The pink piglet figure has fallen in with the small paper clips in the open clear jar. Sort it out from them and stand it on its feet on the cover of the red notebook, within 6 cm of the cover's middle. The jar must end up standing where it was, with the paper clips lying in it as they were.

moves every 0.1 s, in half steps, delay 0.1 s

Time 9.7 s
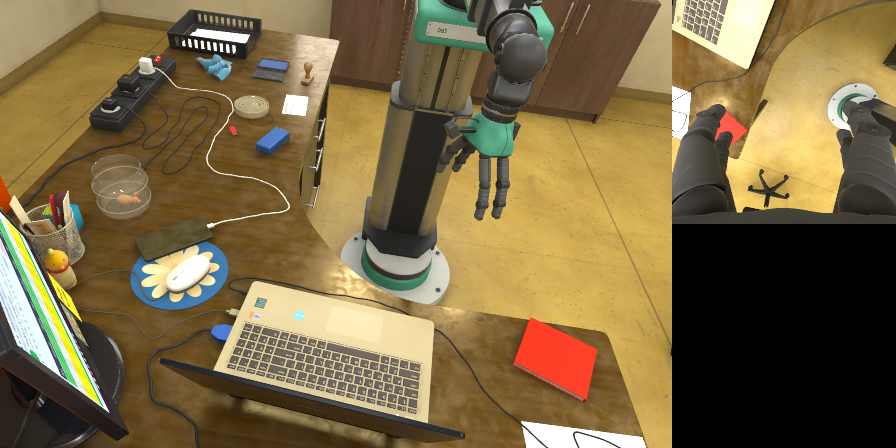C543 R577631422493600493471505596126t518426647i518574647m482574647r482426647e585570451

hold
Rt500508503i500496502m500496502r500504502
Rt500537510i500481507m500481507r500519507
Rt500569507i500458510m500458510r500542510
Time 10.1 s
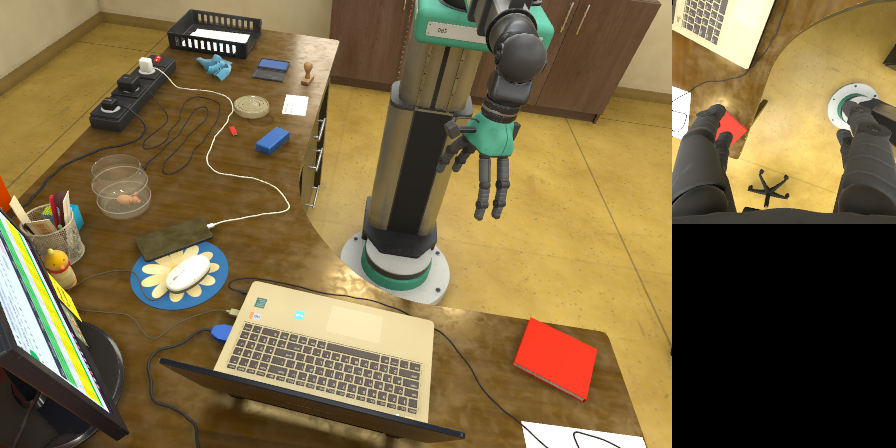C543 R577631422493600493471505596126t518428647i518573647m482573647r482427647e585570451

Rt500591489i500447507m500447507r500553507
Rt500578476i500451502m500451502r500549502
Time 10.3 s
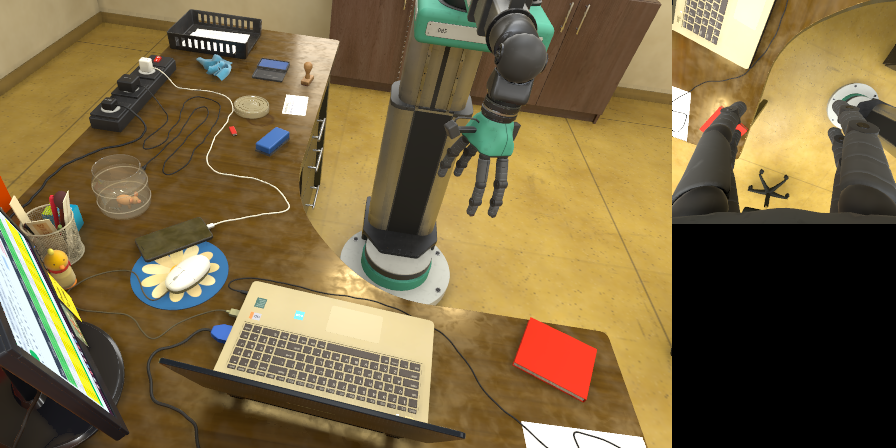C543 R577631422493600493471505596080t518461657i518557653m482557653r482443653e585570451

Rt500545479i500470499m500470499r500530499
hold
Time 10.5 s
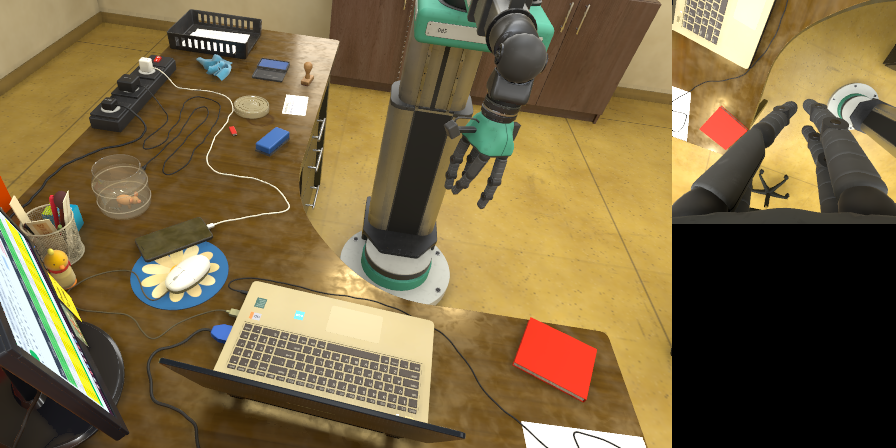C543 R577631422493600493471505596000t518518646i518527657m482524657r482476657e585570451

Rt500514490i500480498
Rt500511491i500480499
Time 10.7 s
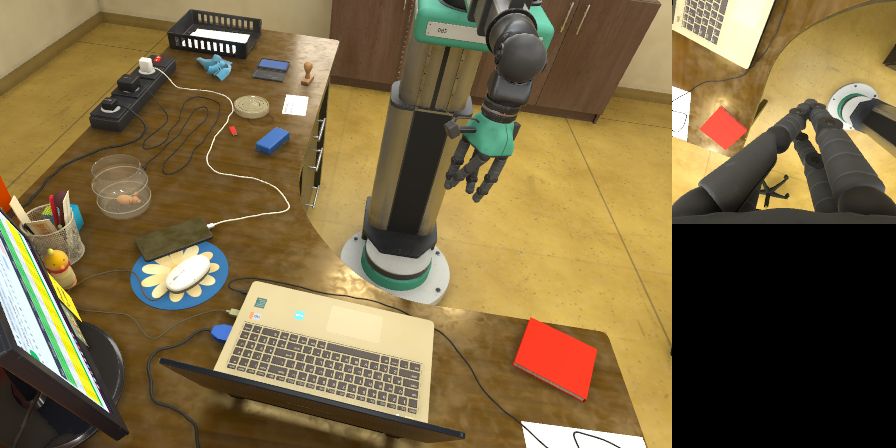C543 R577631422493600493471505596000t518523644i518532658m482511656r482489656e585570451

R492500502t500512490i500479498
R478500507498502499500t500513489i500483499
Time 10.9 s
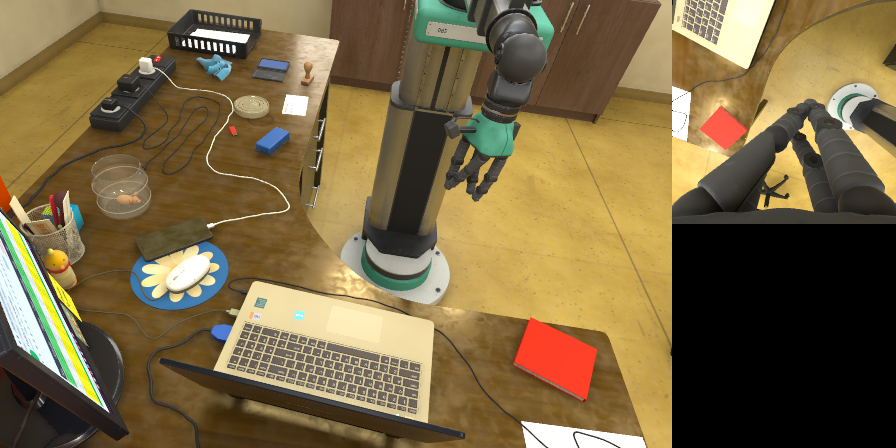C543 R577631422493600493471505596000t518521645i518531658m482510656r482490656e585570451

R459500512496504500500t500515487i500481498
R442498519493506501500
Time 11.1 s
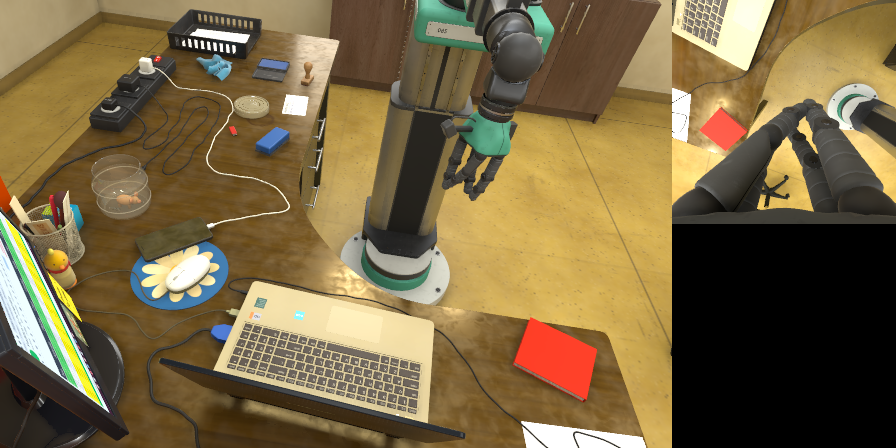C543 R575631423493600493472505596000t518520645i518530658m482509655r482491655e583570452

R426496524486508501500t500516486i500482498
R411494530480510503500t500519482i500483499
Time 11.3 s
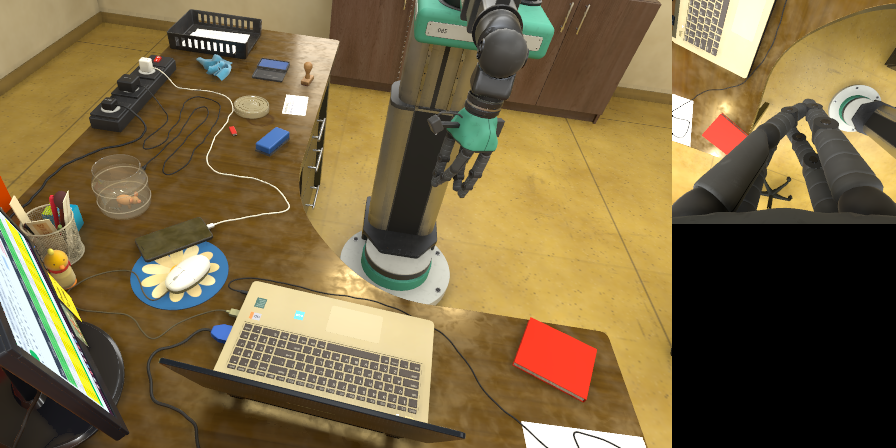C543 R569631425493599490474508596000t518520644i518530658m482509655r482491655e578570455

R398490534475510505500t500517483i500484499
R390486536471510507500t500514486i500487499
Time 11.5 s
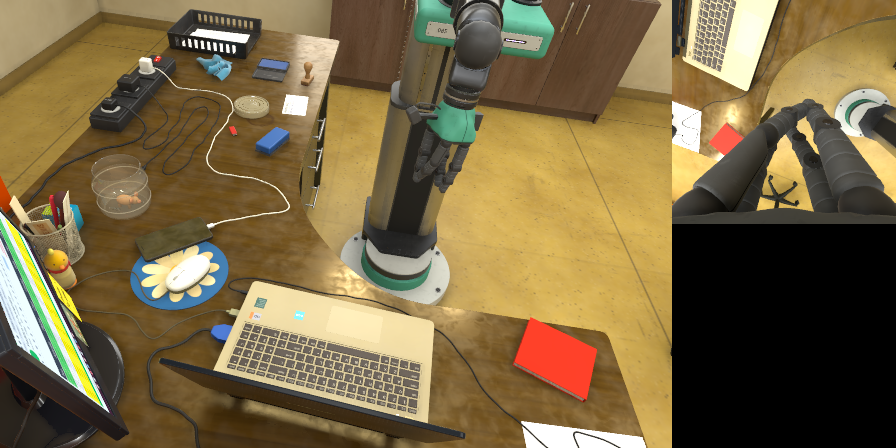C543 R559630428492598483478515596000t518521643i518530658m482509655r482491655e570570462

R386484539475512509500i500482499
R385486536481512510500t500516484i500491500
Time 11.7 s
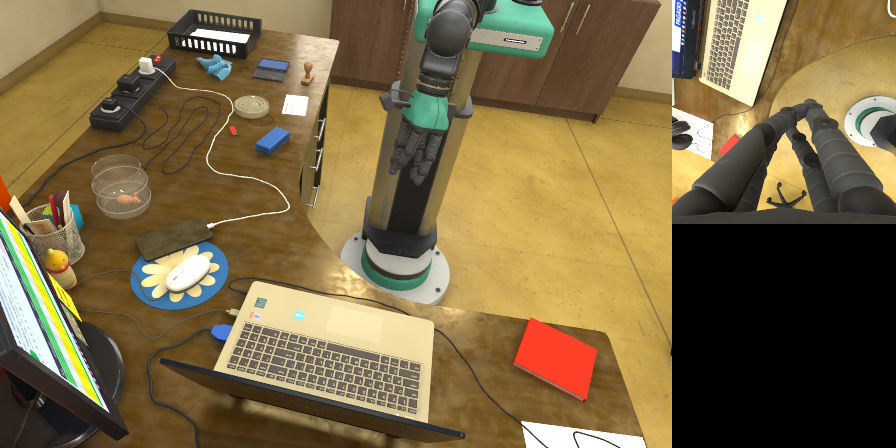C543 R547629431489596473481525595000t518520643i518531658m482509655r482491655e562570471

R384490533489512508500i500485499
R384496533496514507500t500515484i500492500
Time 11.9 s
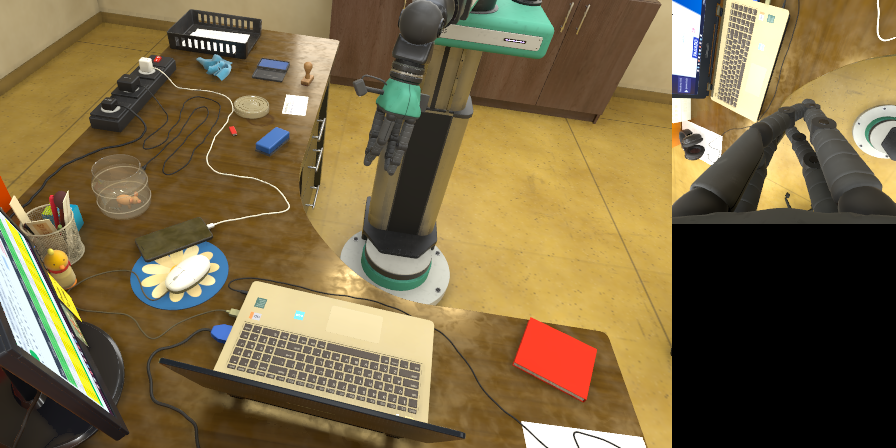C543 R534627435485593466484531594000t518519643i518530658m482509655r482491655e554570478

R384498533501514507500i500485499
R384500533502512505500t500513485
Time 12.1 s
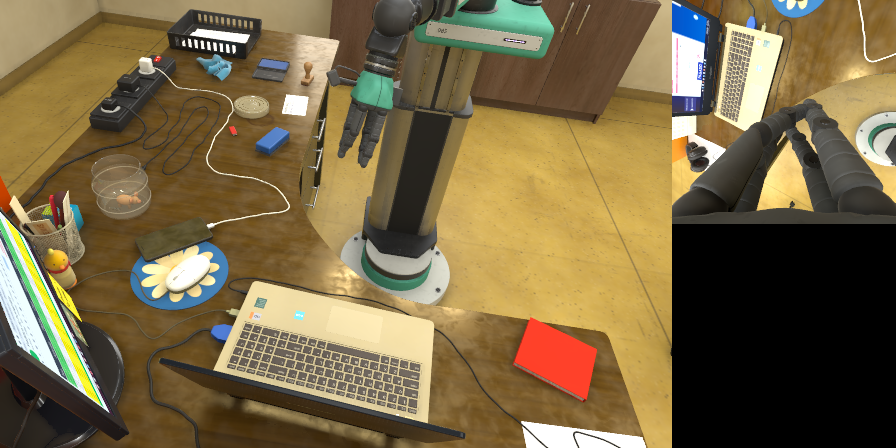C543 R521626439481592466488533594000t518520641i518531658m482509655r482491655e545570482

R384500535503510504500t500516484i500486499
R385500536502510505500t500516484i500492500
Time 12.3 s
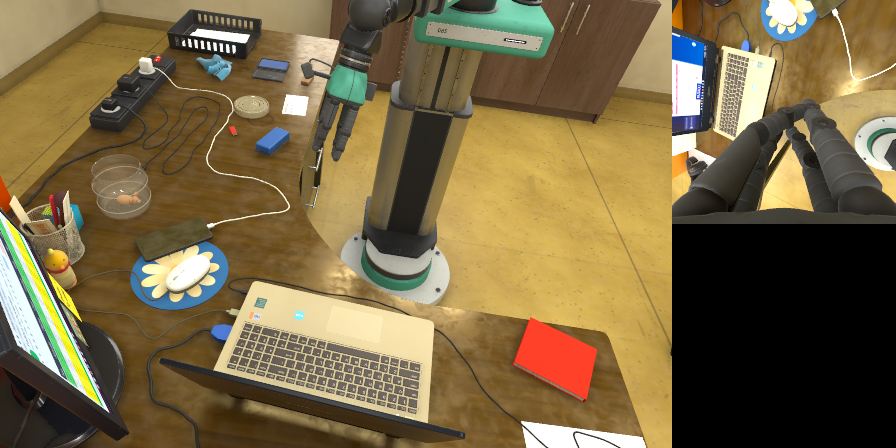C543 R508626443478592467492532594000t518518642i518529658m482509655r482491655e536570484

R386498534502512505500t500516485i500492500
R386498534502510505500
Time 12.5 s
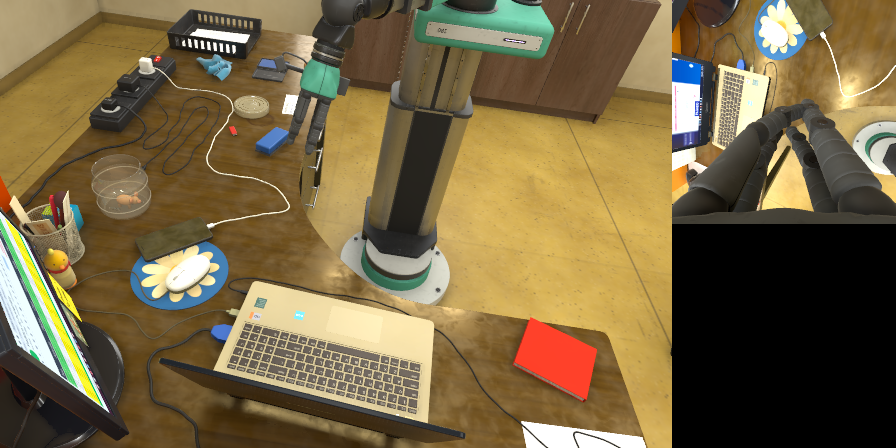C543 R495626447476592468495532595000t518517642i518528658m482509655r482491655e526570486

R384498533503510504500i500493500
R384500533503510504500i500487499
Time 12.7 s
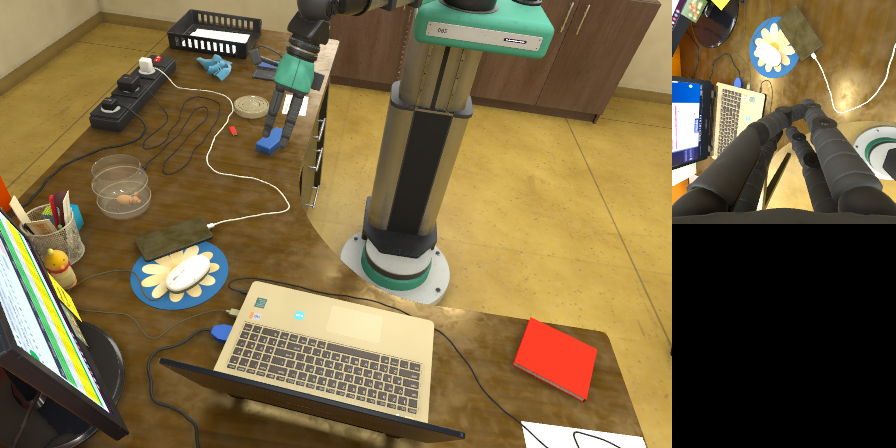C543 R482626451473591470498531595000t518519640i518530658m482509655r482491655e516570487

R384498533503508506500t500514487
R386498534503506506500t500514487
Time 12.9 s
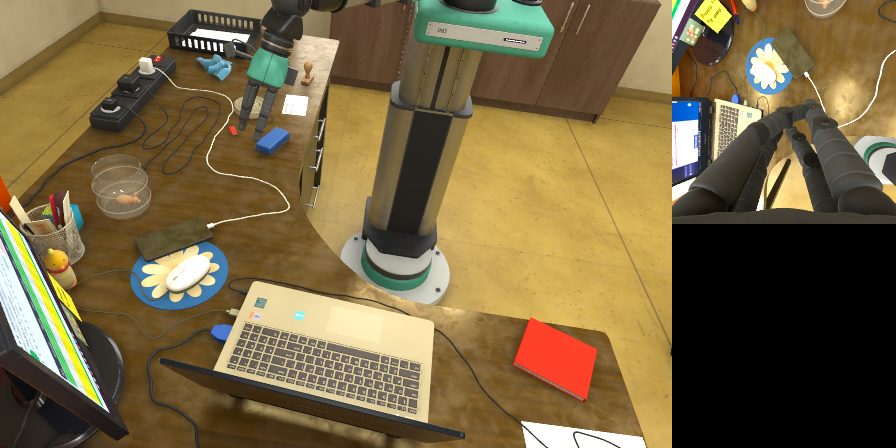C543 R469626454471591472502530595000t518519640i518531658m482509655r482491655e505570489

R386500534504506505500t500514487i500492500
R384502533505508503500t500514488i500487499
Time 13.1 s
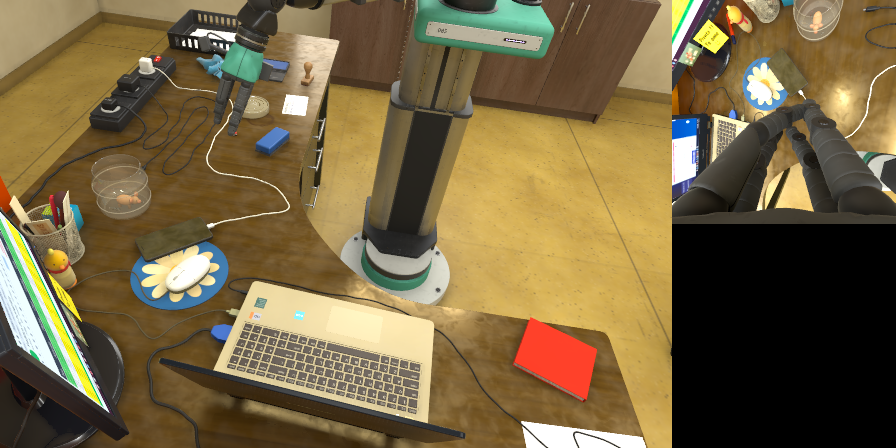C543 R456626458469591473503529596000t518519641i518530658m482509655r482491655e495570491

R384504533506506501500i500493499
R384504533507506499500t500513489i500487499
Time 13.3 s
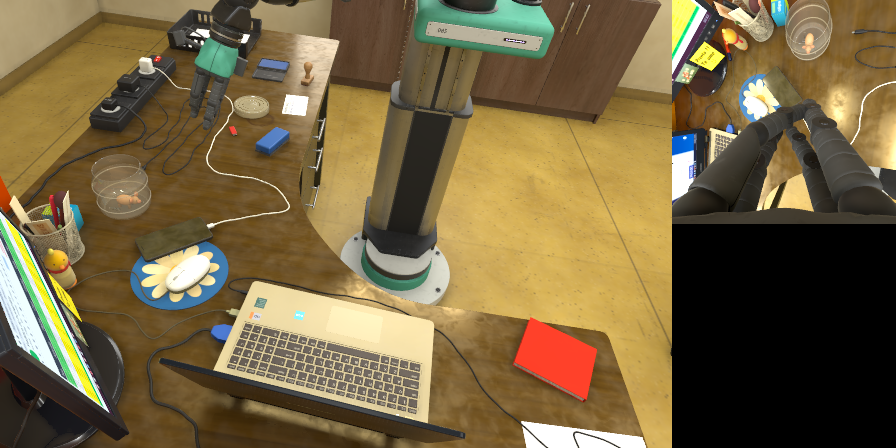C543 R444626462467591476506527596000t518519641i518530658m482509655r482491655e484570492

R387504532508504498500t500514488i500492500
R395504530509504496500t500513489i500486498
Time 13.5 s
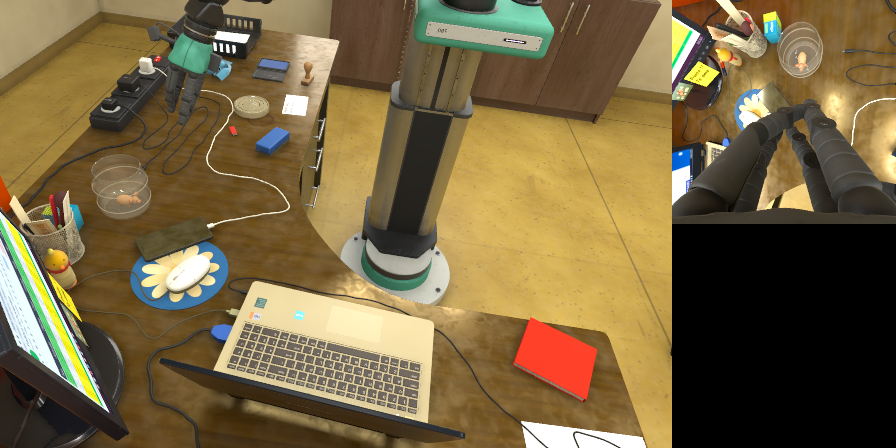C543 R431627466467592479508525597000t518519641i518531658m482509655r482491655e472570493

R409504526t500513490i500493499
R424504523504502497500t500514489i500487498
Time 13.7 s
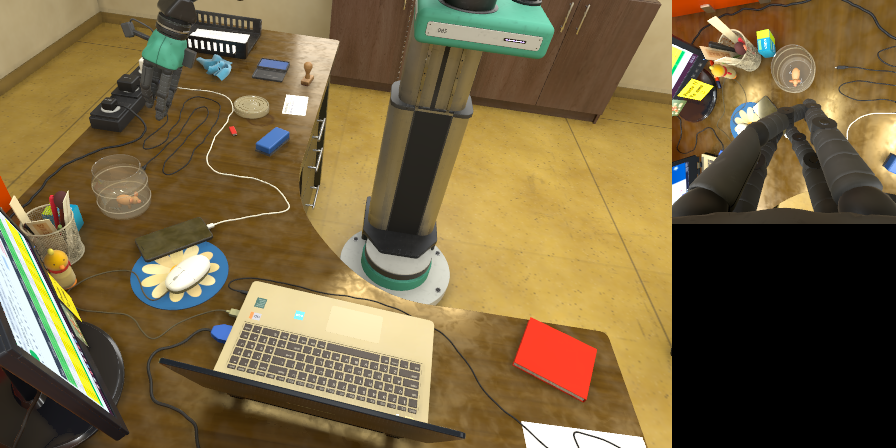C543 R419627470469593482509522597000t518519641i518531658m482509655r482491655e460570493

R442502519t500516487i500492498
R457500513t500513491i500486497
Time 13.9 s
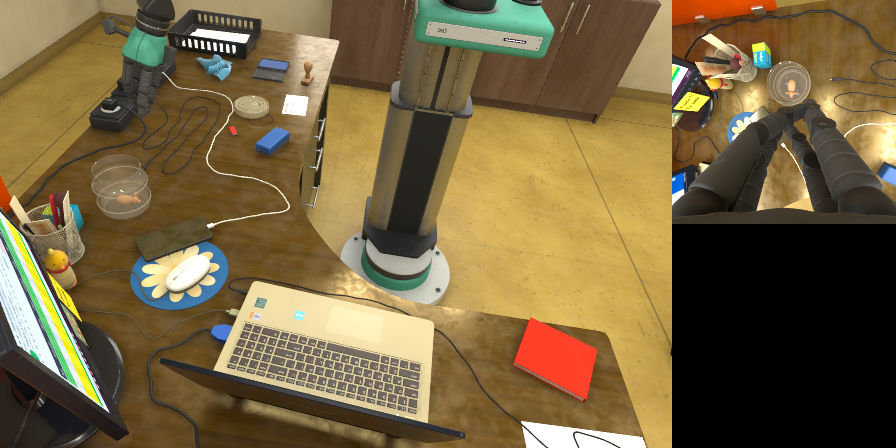C543 R410627472470594484510520597000t518519642i518531658m482509655r482491655e451570494

R474500506t500513489i500494499
R489500503t500510491i500487498
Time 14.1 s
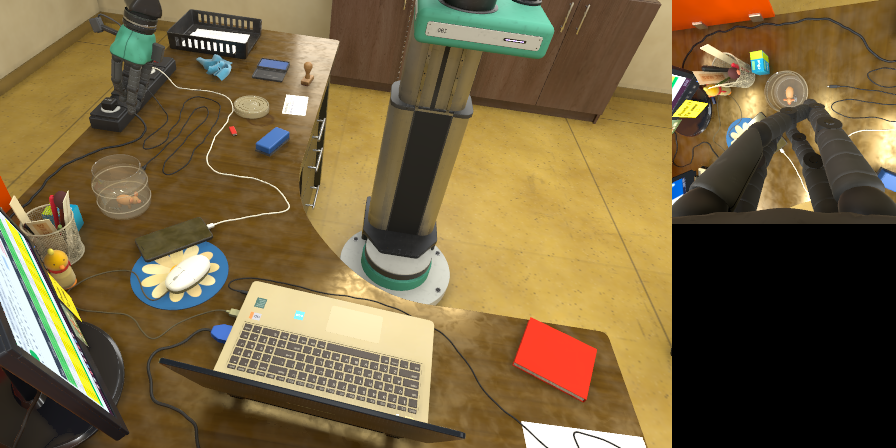C543 R405628474470594484510520597000t518523639i518531657m482509655r482491655e446570495

Rt500510491i500486499
Rt500508492i500484498
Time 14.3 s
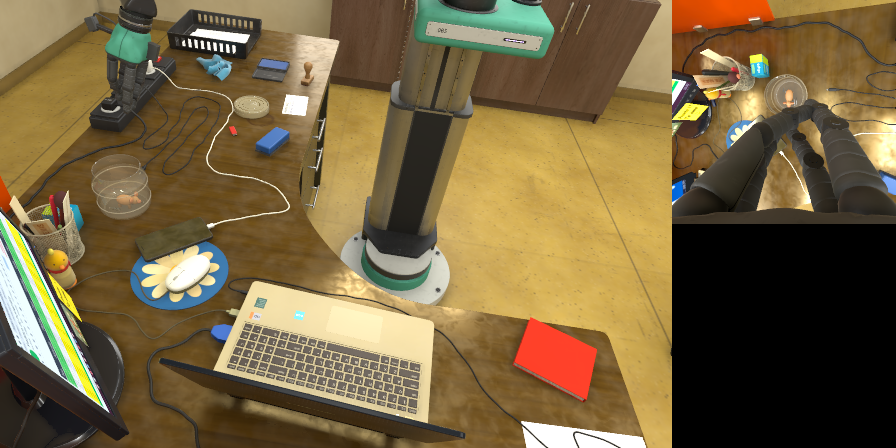C543 R404628474470594484510520597000t518524638i518532657m482509655r482491655e444570496

Rt500509492i500486499
Rt500509491i500483499
Rt500512489i500486500
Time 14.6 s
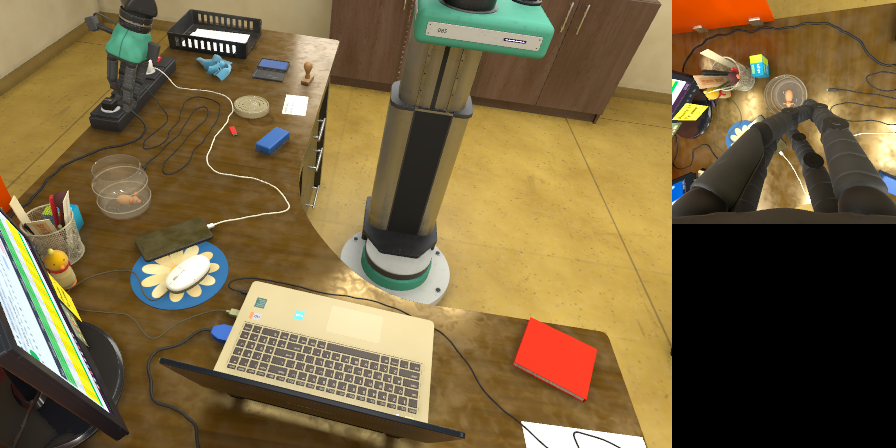C543 R404627474470594484510520597000t518524638i518531657m482509655r482491655e445570496

R501500498t500508492i500484499
Ri500486499
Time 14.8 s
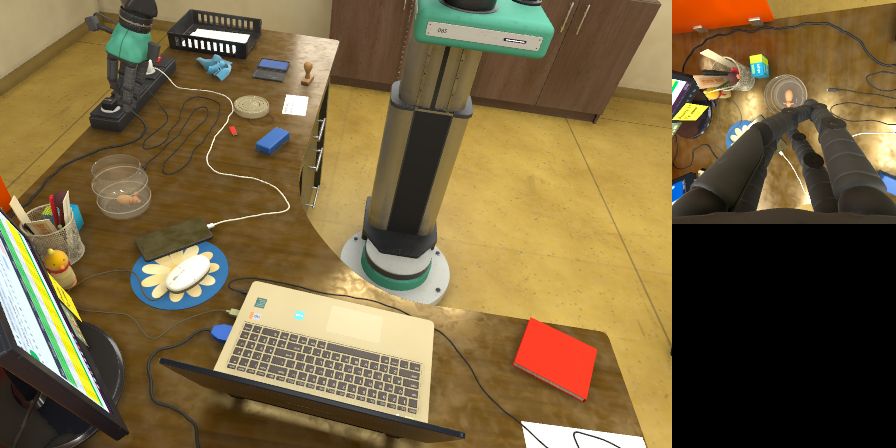C543 R404627474470594484510520597000t518524639i518532658m482509655r482491655e445570496

Rt500510491
Rt500511490
Rt500509492
R500502500t500510491
R500510500t500509492e497510501
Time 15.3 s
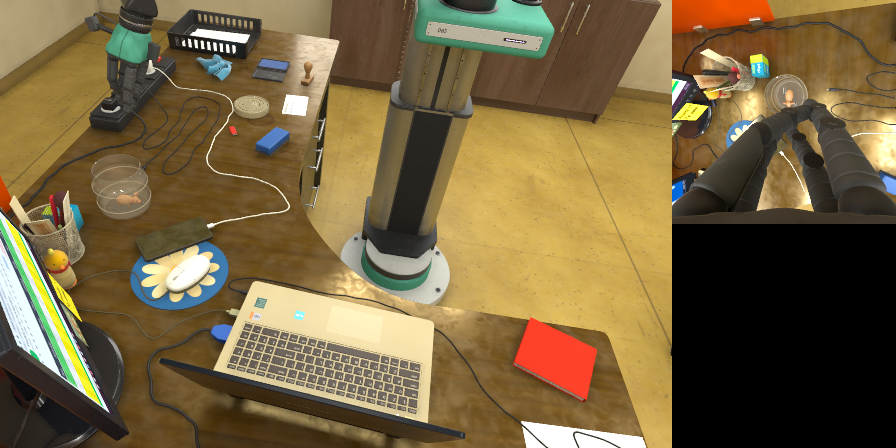C543 R404627474470594484510520597000t518523639i518531657m482509655r482491655e445570495

R500524500t500510491e497524501
R500538500t500510490e497536501
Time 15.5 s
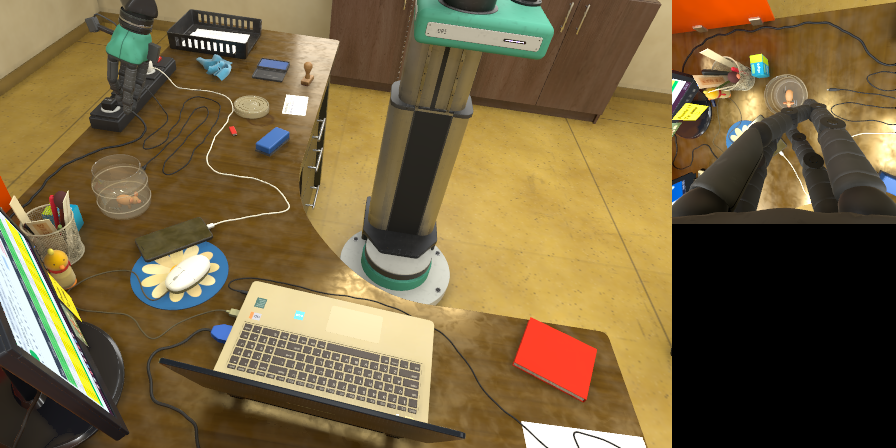C543 R404628474470594484510520597000t518523639i518531657m482509655r482491655e445571495

R500550500t500508492e494542499
R500558500t500509491e490544497
